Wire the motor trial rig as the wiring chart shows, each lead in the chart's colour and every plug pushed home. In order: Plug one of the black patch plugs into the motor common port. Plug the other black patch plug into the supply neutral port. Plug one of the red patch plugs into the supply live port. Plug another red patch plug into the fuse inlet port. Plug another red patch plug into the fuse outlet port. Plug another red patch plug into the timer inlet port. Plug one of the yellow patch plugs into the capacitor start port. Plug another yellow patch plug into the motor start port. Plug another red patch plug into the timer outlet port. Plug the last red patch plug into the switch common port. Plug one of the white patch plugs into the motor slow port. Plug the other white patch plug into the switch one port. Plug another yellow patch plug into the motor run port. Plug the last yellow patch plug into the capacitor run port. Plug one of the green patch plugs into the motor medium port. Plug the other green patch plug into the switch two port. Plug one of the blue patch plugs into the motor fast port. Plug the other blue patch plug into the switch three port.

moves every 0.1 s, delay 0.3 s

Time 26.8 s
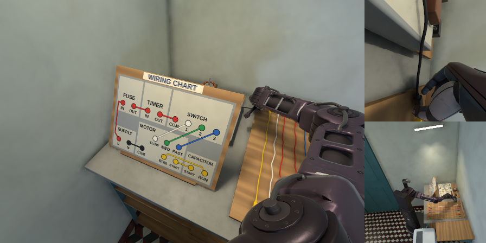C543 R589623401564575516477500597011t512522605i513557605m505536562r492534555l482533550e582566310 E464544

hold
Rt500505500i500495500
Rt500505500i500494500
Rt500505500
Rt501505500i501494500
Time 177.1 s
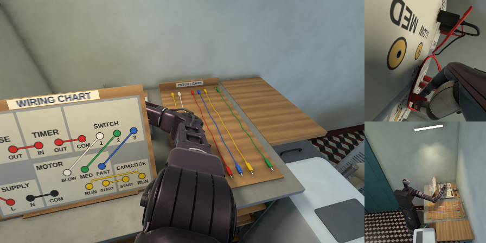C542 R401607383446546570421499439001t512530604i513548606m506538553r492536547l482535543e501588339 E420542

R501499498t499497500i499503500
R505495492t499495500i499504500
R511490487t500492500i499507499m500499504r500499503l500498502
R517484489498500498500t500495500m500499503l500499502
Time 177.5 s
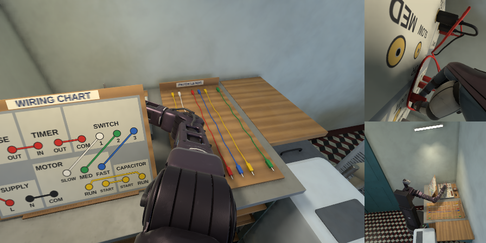C542 R402607382445546569421499438004t512528604i513550606m506538553r492536547l482535543e503588338 E420542

R520480495495500495500t501505500i501495500m499499509r500498508l501498507
R521480501492499490500t501506500i501495500
R521482504489498486500r500499505
R522483505488498485500t500505500i500495499
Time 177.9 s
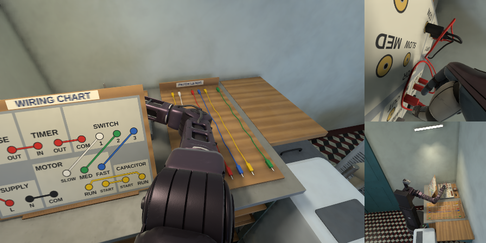C542 R408602379446550568421499438011t512523604i512556605m506537556r492535550l482534546e510583340 E420542

R524484505487499484500
R525485505487500484500t500504500i500497500
R525486504487500484500t500506498i501494498l500500499
R526488503487500484500t500501500i500501500l500500499
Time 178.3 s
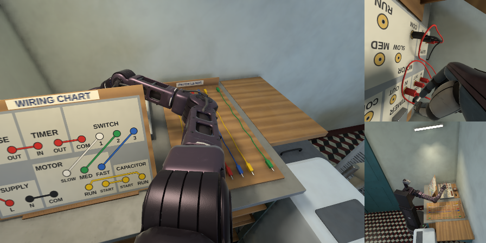C542 R417596380457570557423505436000t513530604i513548605m505537562r492534555l482533550e511573343 E420542

R526489502487501484500t500503499i500497499
R526491500487502484500t500499500i500501500
R525492499488502484500t500494501i499506501l500500501
R520495498491501487500t500489501i499511501
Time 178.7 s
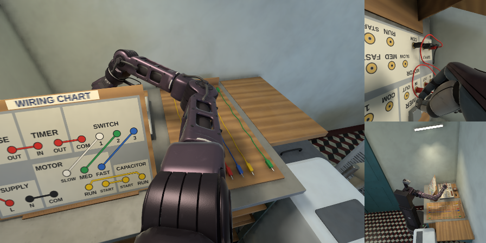C542 R428592382474586543425510435000t513533604i514546605m505537562r492534555l482533549e509563345 E420542

R514497497493501491500
R511499497495501493500
R509499496495501493500
R510499496495501493500
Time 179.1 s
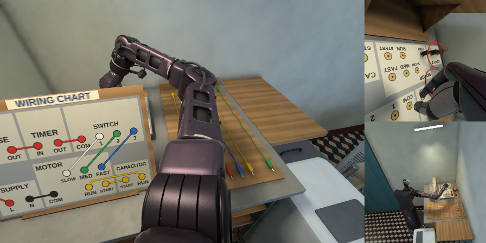C542 R437590381491595531426514435008t513525605i513553605m505537562r492534555l482533550e508555345 E420542

R516499494493502491500
R523500491491503488500e501464497
R529501488489505485500e501458495
R531504485488506484500e498461493
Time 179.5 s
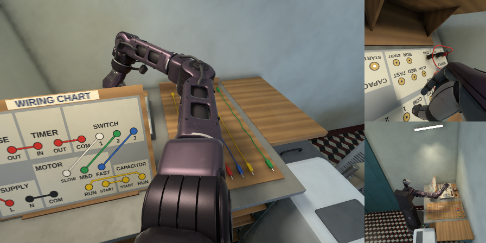C542 R441590379501597524426517434011t513523605i513556605m505537562r492534555l482533550e507551345 E420542

R529507480488506484500e497471494
R529508477488507484500e500477494
R530511472488508485500e501477493
R531512470488509486500e500474491
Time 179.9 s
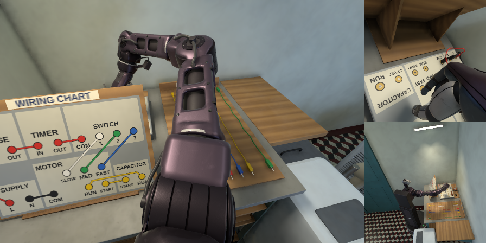C542 R453591373523597507426522437011t513523605i513556605m505537562r492534555l482533550e507535343 E420542

R526510473490508490500e500479492
R518507480493506494500e503490496
R512506485496504496500
R511506487496504496500
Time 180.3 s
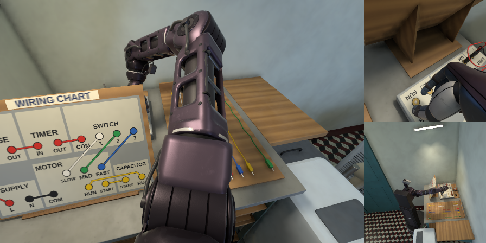C542 R466596362540591489423526442011t513523605i513556605m505537562r492534555l482533550e508525339 E420542

R512506486496504496500
R512505486496504497500
R512504486497504498500
R512505486497504498500
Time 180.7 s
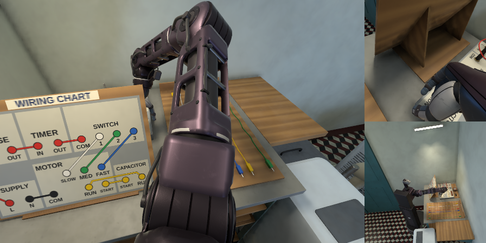C542 R471598356544588481421527445011t513523605i513556605m505537562r492534555l482533550e510523338 E420542

R512505486497504498500
R512504486496504498500
R512504486497505498500
R513505486497505498500
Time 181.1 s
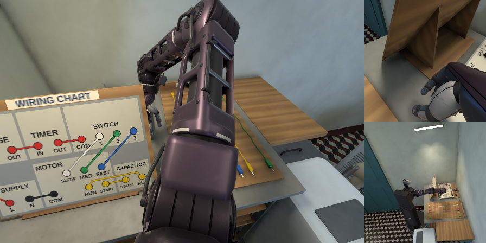C542 R476600351545585474419527448011t513523605i513556605m505537562r492534555l482533550e512521337 E420542

R521507479495507499500
R533509470492511501500
R541509466491514503500
R544507467492515505500
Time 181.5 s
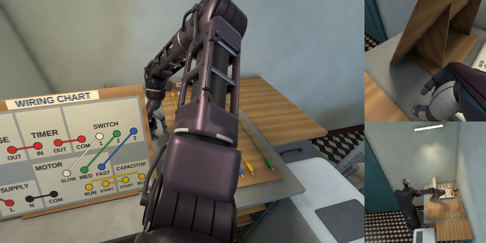C542 R483602344545583466416526453011t513523605i513556605m505537562r492534555l482533550e516518335 E420542

R542505473492514507500
R538503479493513509500
R532503485493511510500
R527503489494509510500e528512491
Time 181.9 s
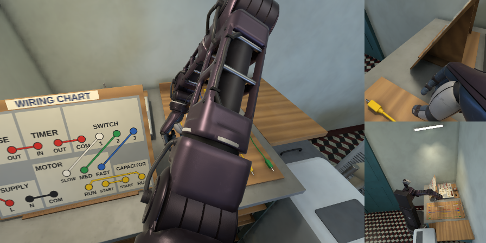C542 R499606331530581449406515469011t513523605i513556605m505537562r492534555l482533550e528515329 E420542

R517502493496506507500e519510494
hold
hold
hold
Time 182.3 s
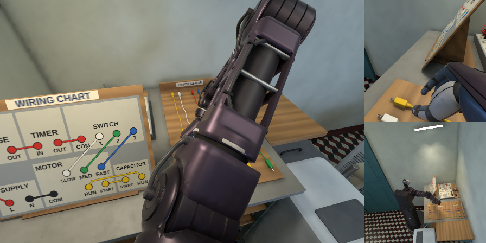C542 R509606326511579440402500481011t513523605i513556605m505537562r492534555l482533550e538518325 E420542

R499500499500500500500
hold
hold
hold
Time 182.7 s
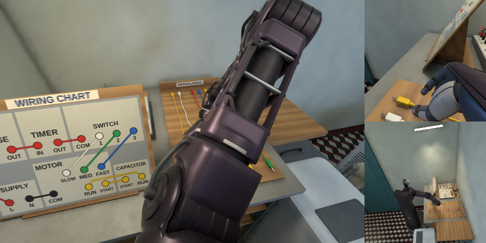C542 R510606326511579439402500482011t513523605i513556605m505537562r492534555l482533550e539518325 E420542

hold
R498500500
hold
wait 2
R498506489
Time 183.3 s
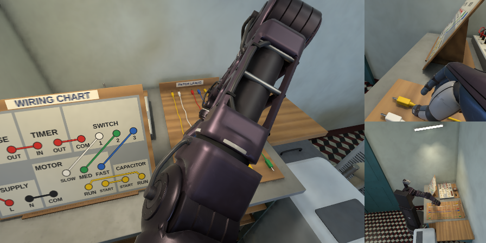C542 R510607326511579439402499482011t513523605i513556605m505537562r492534555l482533550e539518325 E420542

R497513479
R497517477501499499500
R498517481
R499514489
R499510494500500500500
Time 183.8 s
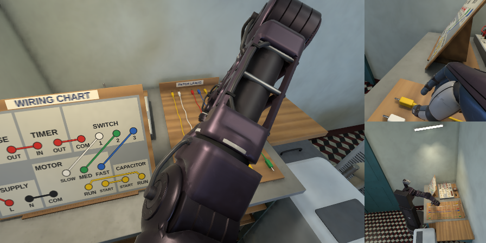C542 R509610321511579439402500482011t513523605i513556605m505537562r492534555l482533550e539519325 E420542

R499506498
R499503499
R499501499
hold
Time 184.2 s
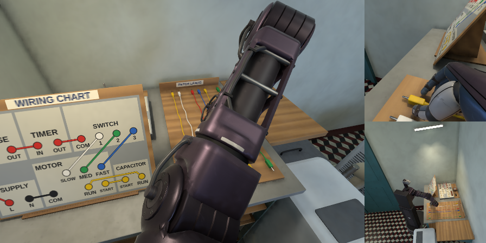C542 R509615317512579440402500481011t513523605i513556605m505537562r492534555l482533550e539522327 E420542

Rt500506500i500495500
hold
Ri500495500
Rt499505500i500494500
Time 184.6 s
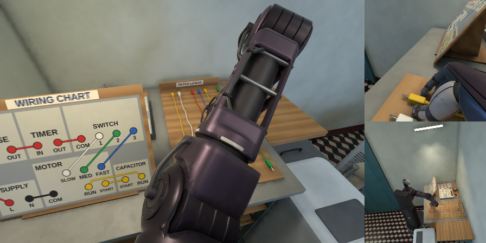C542 R509616317512579440402500481010t513523605i513555605m505537562r492534555l482533550e539522327 E420542

Rt499505500
Rt499502499i500498499
Rt500507497i501493497m500500499r500500499l500500499
Rt501513495i502488495m500500497r500500498l500500498
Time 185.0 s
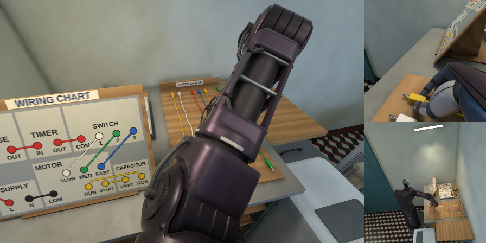C542 R509616317512579440402500481003t513528605i513550606m505537562r492534555l482533550e539522327 E420542

Rt501511496i502490496l501500498
Rt501506498i501494498r500500497l501500498
Rm500500497l501500498
Rr500500498
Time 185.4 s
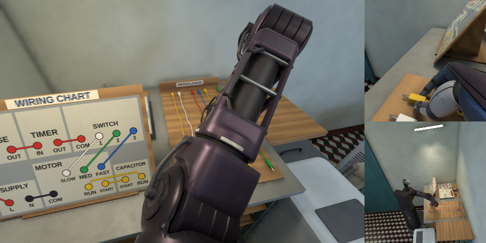C542 R509616317512579440402500481001t513529604i513549605m505537560r492534554l482533549e539522327 E420542

Rr500500498l500500498
Rm500500497
hold
hold
hold
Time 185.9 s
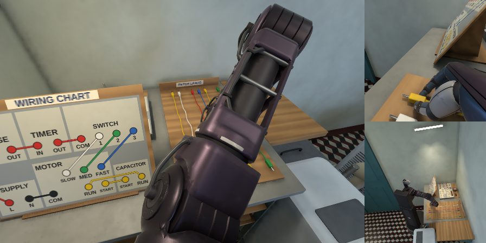C542 R509616317512579440402500481002t513529604i513549605m505537556r492533551l482533546e539522327 E420542

Rr500501499l500501499
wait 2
R499494499
R498488500501499500500
R493485508506496503500t501507498r500501499
R486485518511493506500
R481486529514491508500
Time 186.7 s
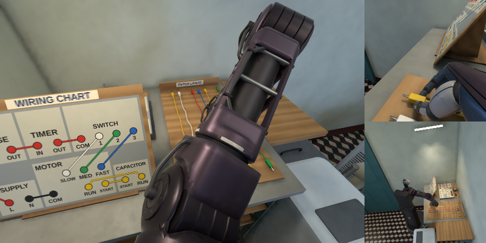C542 R509614317512579440402500481002t513529604i513549605m505537555r492534549l482534545e539520326 E420542

R477487534515491509500t501508498l500501499
R475488536516492510500t501509497i501492497m500500499e504504500
R475488534516493511500t501511497i501490497r499501499
R475488532515494511500t501512496i502489496m500501498l500500499
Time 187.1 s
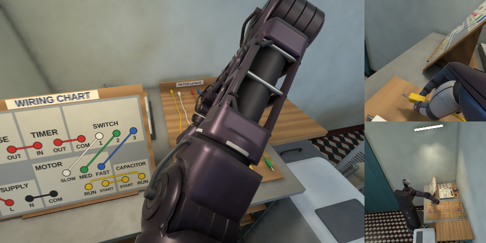C542 R502608328509590456405495469002t513529604i513549605m505537555r492535549l482534545e539518324 E420542

R475488529515494510500t501513496i502488496r500501499
R474488527516495510500t502514495i503486494
R475488524517495511500r500500499
R475489521517495511500
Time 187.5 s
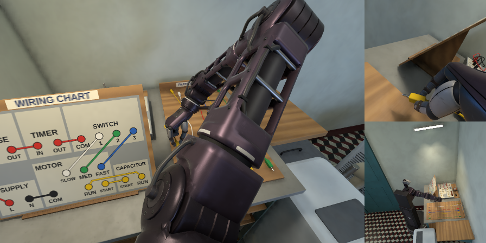C542 R492604342499597477410489458002t513530604i513549605m505538553r491536548l482535543e540520325 E420542

R475490518516496511500i501486495
R475491515516496511500
R475492513517497511500
R475493510517497510500
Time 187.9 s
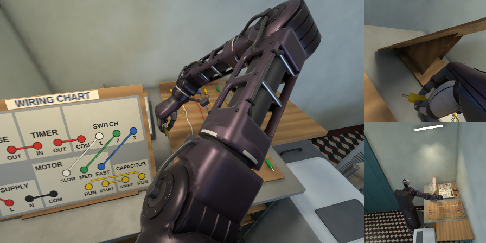C542 R481600352485599499415486449001t513530604i515549605m505538553r491536547l482535543e541522325 E420542

R475494508517497510500
R474496506517497510500t501512496i502488495l500501500
R474498505517497511500t501507498i501493497
R476501503517497510500t501506498i501493498
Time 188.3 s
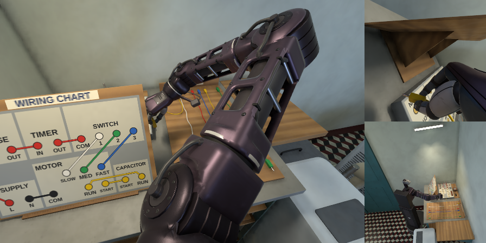C542 R471597358470593521419487442001t514530604i513549605m505538553r491536547l482535543e543525325 E420542

R477502501517497510500i501494498m500500501l501500500
R478504499517498510500t500506498m500499501r500500501l501499501
R479507497517498510500
R483510497517498509500m500499501
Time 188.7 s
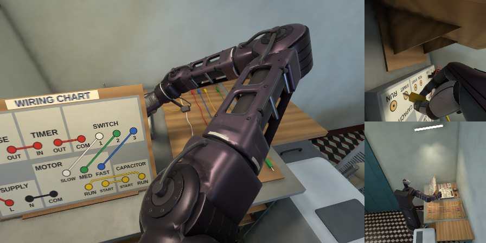C542 R461596360456581540424490436002t514529604i513550605m505538553r491536547l481535543e545531327 E420542

R487510497515498508500
R493507498509499505500
hold
R499500498501500500500
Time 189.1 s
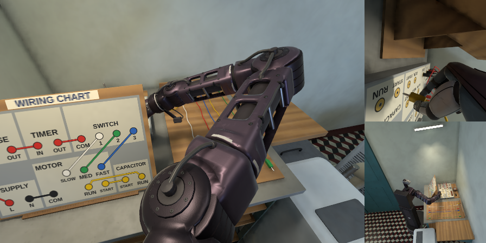C542 R454599360445563555426496432002t514529604i513550605m505537554r491536548l482534544e548542328 E420542

hold
hold
hold
R497502499503500498500
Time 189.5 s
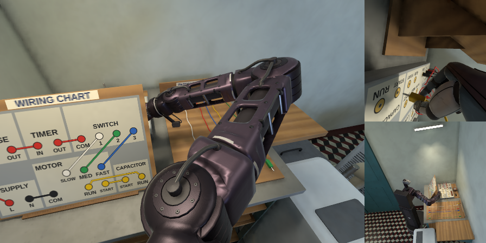C542 R453600360444560557427497432002t514529604i513550605m505537554r491536548l482534544e548544328 E420542

R495504499505500497500
R496504499505500498500
R498504499502500499500
R499504499
R499505499
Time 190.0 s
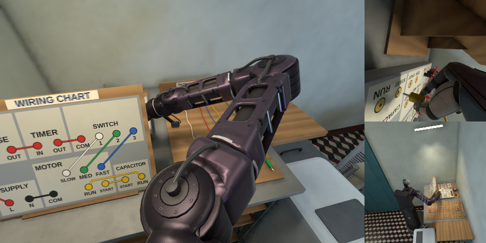C542 R452601360446559560427501432002t514529604i513550605m505537554r491536548l482534544e547543329 E420542

R499504499
R499504499
R499504499
R499504499
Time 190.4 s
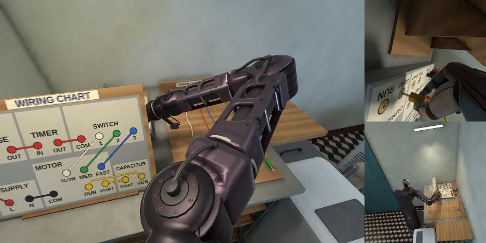C542 R452603360446559560427502432002t514529604i513550605m505537554r491536548l482534544e546544330 E420542

hold
Rt500507498i501491497
Rt501509498i502490497
Rt501510497i502489496m500501499r500500499l500501499
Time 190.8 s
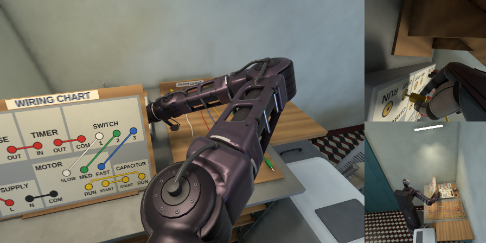C542 R452604360446559560427502432001t513529604i513550605m505537554r491536548l482534544e546545330 E420542

Rt501512496i502487495
R500502500t503519492i504480491
R500504501t504526487i506473486
R500506501t504527487
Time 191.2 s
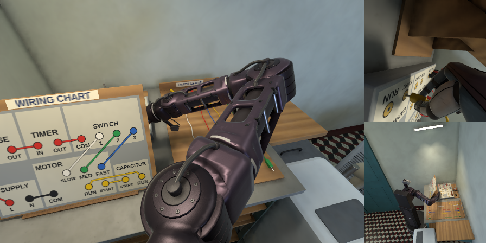C542 R452604360446559560427502432001t513530604i513549605m505537554r491536548l482535543e546545330 E420542

R500507501i506473485
R500508500
R500510501
R500511501
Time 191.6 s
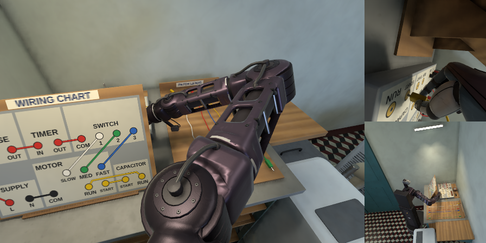C542 R452605360446558560427502432000t513531604i513549605m505538553r492536547l482535543e547547330 E420542

R500511502
R500510501
hold
hold
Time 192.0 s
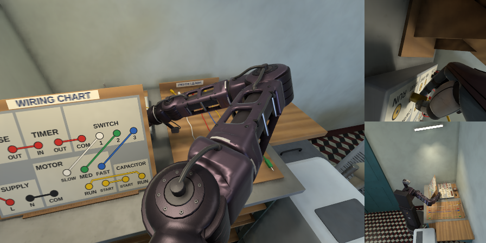C542 R452608361445558560427502432000t510531604i513549605m505538553r492536547l482535543e547549331 E420542

hold
R500503500500500499500t506520491i504478490
R500499500500500500500t502507498i501492498
R499499499t500499500i500501500
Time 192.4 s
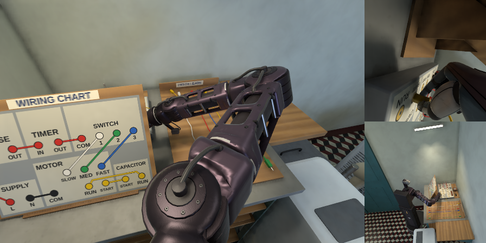C542 R452608361445558560427502432000t508532603i513550605m505538553r492536547l482535543e546550331 E420542

R500499498t500497500i500503500
R505496493t500495500i500504500
R510492488t502493500i500505499m500498503r500500501l500498502
R510487488500501499500t503494501m500499503r500498505l500499502
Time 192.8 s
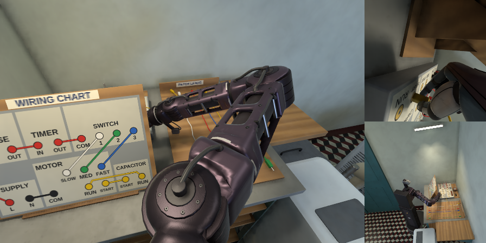C542 R452608360445558560427501432002t508530604i513552606m505538553r492536547l482535543e547549330 E420542

R507486492500502498500t503496501i499502500m500499506r500499504l501498505
R503491496m500500505l500499503
Rr500499503l501498503
Rt501500500i500499500m500501503l500499502
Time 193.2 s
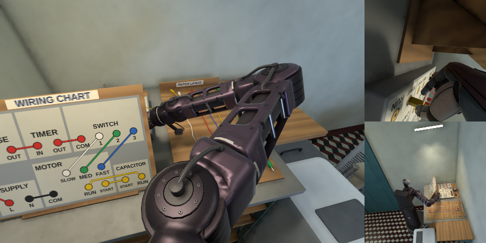C542 R456604356446558561426502433010t511524604i513557605m505536556r492535550l482534545e550543326 E420542

Rm500500502r500499503
Rm500500502
Rl500501501 B496498499
Rr500500501 B485494498
B471488497
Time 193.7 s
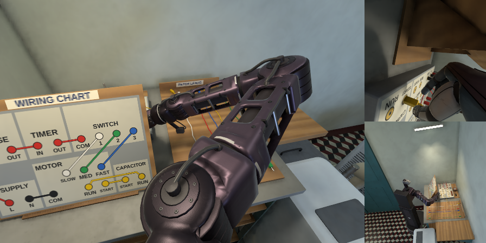C542 R457603356447559561426503433011t512523604i512557605m505536561r492533554l482532549e551542326 E420542

B460483496
B453480495
B454480494
B460483495
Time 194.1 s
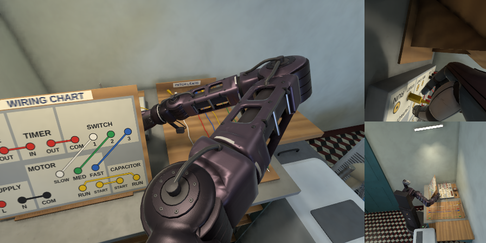C542 R458603356448559561426503433011t512523604i512557605m505536562r492533555l482533550e555542327 E420542

B471488497
B486494499
hold
hold
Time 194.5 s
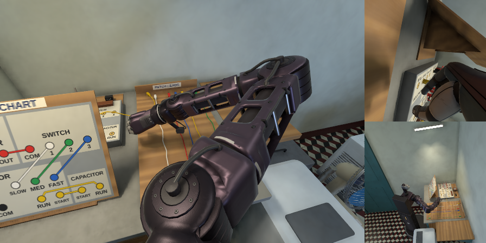C542 R456603356447559561426502433011t512523604i512557605m505536562r492533555l482533550e551542326 E420542

hold
hold
hold
hold
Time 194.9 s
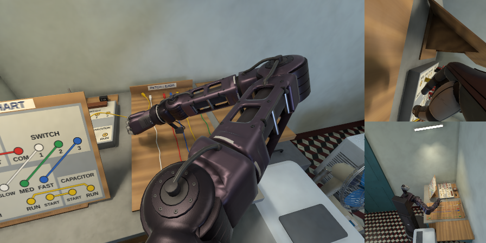C542 R457603356447559561426503433011t512523604i512557605m505536562r492533555l482533550e551542326 E420542

hold
R499494512499502498500
R500489527498504495500
R499487541498505493500
